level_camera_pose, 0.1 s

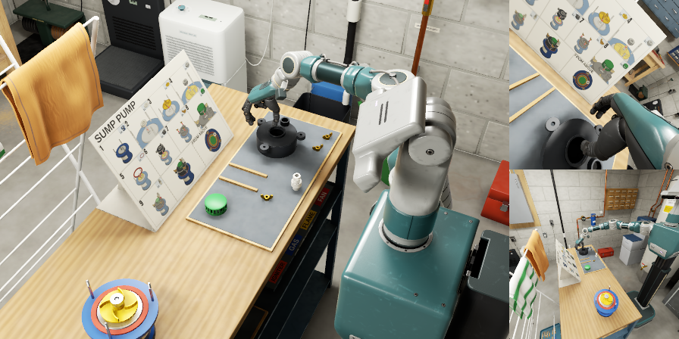R 12 1101 1330, 7 100 -2, -95 7 31, 52, tips 15 14 124, 24 80 126, 6 80 125, -10 40 66, -21 39 60. Base. Camera 1194, -1 70 72, 100 1 0
R503775583507600498405507531052t500500500i500500500m500500500r500500500l500500500 B500500500

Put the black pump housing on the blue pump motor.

R503777583t500499500r501500500
